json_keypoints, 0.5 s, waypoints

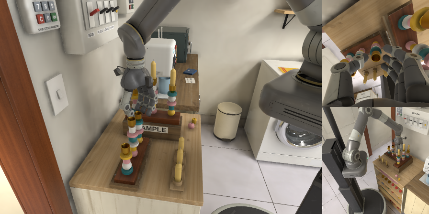R 504 353 179, 0 0 -100, 18 -98 0, 40, tips 0 -32 176, 30 30 178, 0 31 179, -30 29 178. Base. Camera -44 728 564, 65 -59 -48, -66 -75 2
{"arm": {"points": [504.1, 352.8, 299.4, 498.3, 382.7, 179.5, 509.3, 323.8, 179.3], "thumb": [0.0, -31.9, 175.6], "index": [30.3, 29.7, 177.8], "middle": [0.0, 31.3, 178.6], "ring": [-30.3, 29.4, 178.1]}, "base": [0.0, 0.0, 0.000]}

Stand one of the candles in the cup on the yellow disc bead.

{"arm": {"points": [468.0, 336.2, 328.0, 468.2, 366.2, 208.0, 468.2, 306.0, 208.0], "thumb": [0.0, -32.9, 175.4], "index": [30.3, 30.1, 177.9], "middle": [0.0, 30.8, 178.7]}, "base": [0.0, 0.1, 0.000]}
